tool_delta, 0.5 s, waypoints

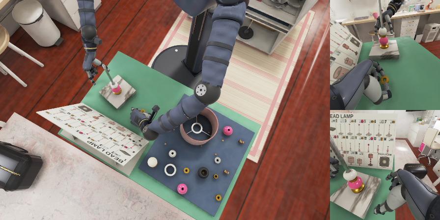R -335 1012 502, 44 82 -37, -64 0 -77, 59, tips 15 -4 125, 15 97 125, 6 43 75, -10 41 66, -22 39 59. L -110 1063 324, 19 86 47, 92 0 -38, 11, tips 17 -28 106, 18 -64 108, 6 -43 71, -10 -40 63, -21 -39 57. Base. Camera 1081, 0 95 30, 100 0 0

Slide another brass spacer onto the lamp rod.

R500500500500500500499t500500500i500499500m500500500r500500500l500500500 L560449402506500489489t500494498i501507497m500500495r500499495l500499496
